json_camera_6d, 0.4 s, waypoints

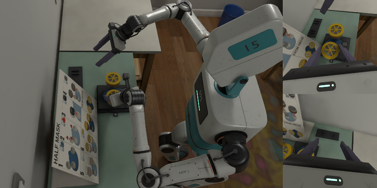R -219 -190 1270, -72 49 48, -21 -82 53, 94. L -129 4 1207, -41 -4 91, 87 -33 38, 76. Camera 1975, 13 -56 -82
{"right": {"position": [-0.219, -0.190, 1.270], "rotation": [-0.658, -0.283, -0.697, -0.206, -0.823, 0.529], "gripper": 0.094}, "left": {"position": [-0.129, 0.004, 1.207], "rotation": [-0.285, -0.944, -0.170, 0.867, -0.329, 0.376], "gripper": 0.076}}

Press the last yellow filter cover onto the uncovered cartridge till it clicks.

{"right": {"position": [-0.221, -0.190, 1.272], "rotation": [-0.660, -0.283, -0.695, -0.207, -0.822, 0.531], "gripper": 0.094}, "left": {"position": [-0.129, 0.003, 1.208], "rotation": [-0.294, -0.942, -0.159, 0.868, -0.333, 0.368], "gripper": 0.066}}
